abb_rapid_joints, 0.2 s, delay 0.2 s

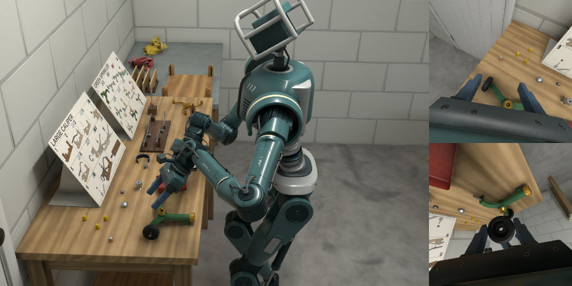R joints 29 -8 -56 108 18 -84 8, 372 185 138, 36 61 -70, -87 50 0, 55. L joints 32 68 -47 135 25 -87 -105, 436 321 137, 64 26 -72, 32 -95 -6, 78. Torso joints 439. Base. Camera 193 1617 1111, 3 -86 -51, -100 -4 1
T_ROB_R: MoveAbsJ [29.2,-7.5,-56.3,108.4,17.9,-83.7,8.4], vmax, fine, tool0;
T_ROB_R: g_MoveTo 54.8;
T_ROB_L: MoveAbsJ [32.1,68.4,-46.8,135.2,25.3,-86.6,-104.6], vmax, fine, tool0;
T_ROB_L: g_MoveTo 78.0;
Set_torso [438.7];
Set_base [0.0,0.0,0.0];

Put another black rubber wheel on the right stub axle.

T_ROB_R: MoveAbsJ [29.2,-7.6,-56.4,108.2,17.9,-83.6,8.4], vmax, fine, tool0;
T_ROB_R: g_MoveTo 45.3;
T_ROB_L: MoveAbsJ [32.1,68.5,-46.8,135.1,25.3,-86.4,-104.6], vmax, fine, tool0;
Set_base [-15.2,-43.9,0.1];
